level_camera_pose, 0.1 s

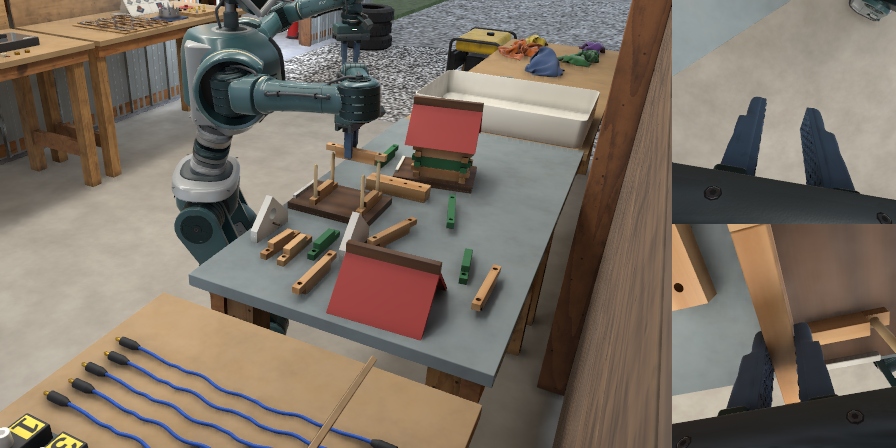R 60 594 1548, 0 100 0, -44 0 -90, 17. L 60 454 1986, 0 100 2, -94 0 -35, 28. Base. Camera 736, 2 47 89, 100 -4 0
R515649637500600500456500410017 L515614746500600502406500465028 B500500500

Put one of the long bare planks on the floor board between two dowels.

R515650637501600500455500411000
